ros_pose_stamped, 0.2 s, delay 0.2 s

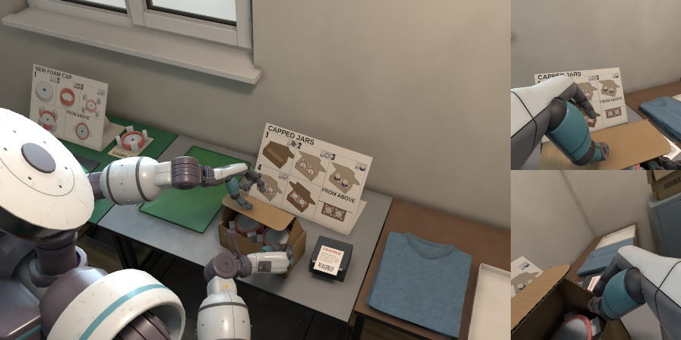R 655 -87 146, 85 18 -49, 25 -96 9, 0, tips 22 48 153, 25 65 155, 8 56 80. L 687 66 262, 21 -56 -80, -98 -9 -19, 32, tips 23 -22 153, 21 -95 155, 8 -54 93. Base. Camera -129 -640 1376, 56 48 -68, 63 -77 -2
right_pose: {position: {x: 0.6551, y: -0.0874, z: 0.1456}, orientation: {x: -0.854, y: -0.134, z: -0.502, w: 0.024}}
right_gripper: {position: 0.0000}
right_thumb: {thumb_x: 0.0219, thumb_y: 0.0477, thumb_z: 0.1531}
right_index: {index_x: 0.0250, index_y: 0.0647, index_z: 0.1551}
right_middle: {middle_x: 0.0084, middle_y: 0.0561, middle_z: 0.0796}
left_pose: {position: {x: 0.6868, y: 0.0664, z: 0.2618}, orientation: {x: 0.682, y: -0.661, z: 0.284, w: 0.134}}
left_gripper: {position: 0.0324}
left_thumb: {thumb_x: 0.0227, thumb_y: -0.0220, thumb_z: 0.1529}
left_index: {index_x: 0.0213, index_y: -0.0950, index_z: 0.1548}
left_middle: {middle_x: 0.0083, middle_y: -0.0545, middle_z: 0.0926}
base: {forward: 0.0000, left: 0.0000, turn_left: 0.000}

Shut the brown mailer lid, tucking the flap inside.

right_pose: {position: {x: 0.6550, y: -0.0876, z: 0.1462}, orientation: {x: -0.854, y: -0.137, z: -0.502, w: 0.024}}
right_thumb: {thumb_x: 0.0245, thumb_y: 0.0849, thumb_z: 0.1354}
right_index: {index_x: 0.0324, index_y: 0.0291, index_z: 0.1360}
right_middle: {middle_x: 0.0085, middle_y: 0.0558, middle_z: 0.0802}
left_pose: {position: {x: 0.6877, y: 0.0660, z: 0.2380}, orientation: {x: 0.680, y: -0.662, z: 0.287, w: 0.128}}
left_gripper: {position: 0.0319}
left_thumb: {thumb_x: 0.0209, thumb_y: -0.0220, thumb_z: 0.1540}
left_index: {index_x: 0.0213, index_y: -0.0929, index_z: 0.1549}
left_middle: {middle_x: 0.0081, middle_y: -0.0541, middle_z: 0.0925}
base: {forward: 0.0000, left: 0.0001, turn_left: 0.000}
